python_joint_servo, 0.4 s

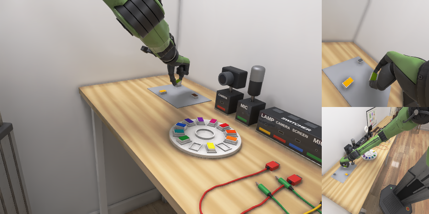R joints -15 46 83 -32 68, 423 -531 924, 23 -10 -97, 75 -62 24, 14, tips 15 25 124, 16 65 125, 7 44 63, -10 42 57. Torso joints 897. Base. Camera -573 -473 1245, 91 1 -41, 2 -100 3
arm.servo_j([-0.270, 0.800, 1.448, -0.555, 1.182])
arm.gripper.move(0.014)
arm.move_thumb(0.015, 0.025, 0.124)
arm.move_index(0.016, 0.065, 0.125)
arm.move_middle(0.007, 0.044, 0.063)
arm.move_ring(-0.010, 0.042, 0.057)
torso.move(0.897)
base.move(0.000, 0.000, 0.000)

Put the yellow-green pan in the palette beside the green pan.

arm.servo_j([-0.620, 1.049, 1.471, -0.181, 1.353])
arm.gripper.move(0.000)
arm.move_thumb(0.016, 0.038, 0.121)
arm.move_index(0.017, 0.051, 0.121)
arm.move_middle(0.007, 0.045, 0.063)
arm.move_ring(-0.010, 0.042, 0.056)
